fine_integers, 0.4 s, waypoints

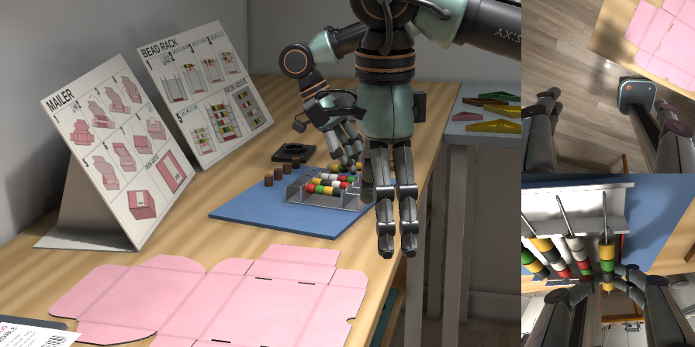R 278 -422 60, -44 24 -87, -50 -87 1, 13, tips 0 -15 146, 12 14 147, -12 14 147. L 396 363 262, 0 0 -100, 0 -100 0, 126, tips 0 75 145, 12 -74 147, -12 -74 147. Base. Camera 586 1206 599, -7 -95 -32, -100 8 -2
27762,-42229,6019,-28187,7586,7585,1258,0,-1540,14577,1152,1412,14721,-1152,1446,14660,39579,36294,26172,31409,0,-26,12610,0,7515,14544,1152,-7408,14653,-1152,-7409,14653,0,0,0

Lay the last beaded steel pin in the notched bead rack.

28679,-42735,5492,-28446,7692,7078,0,0,-1225,14482,1151,1088,14586,-1152,1150,14574,39630,36296,26147,31410,-1,-31,12610,0,7515,14544,1151,-7410,14652,-1152,-7410,14652,-5,-2,3
